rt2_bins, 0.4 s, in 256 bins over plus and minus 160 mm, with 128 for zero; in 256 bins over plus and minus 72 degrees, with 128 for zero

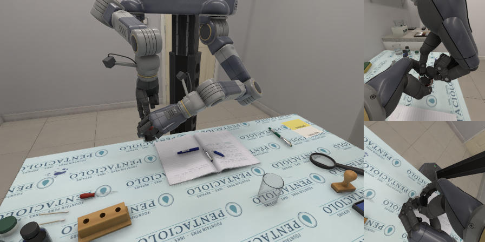R 500 127 180, 28 30 -91, -65 -64 -41, 24, tips 14 27 124, 24 66 126, 6 65 126, -10 42 56, -22 41 51. L 511 139 141, -8 -60 -79, -92 36 -18, 38, tips 16 -21 124, 23 -73 125, 6 -75 125, -10 -43 56, -22 -42 51. Camera 967 453 483, -80 -34 -49, -40 91 2

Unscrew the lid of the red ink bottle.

0 128 128 127 106 115 191 232 129 133 127 128 126 127 127 126 127 128 128 128 128 128 128 128 128 128 128 128 128 193 128 129 128 128 128 128 128 128 128 128 128 128 128 128 128
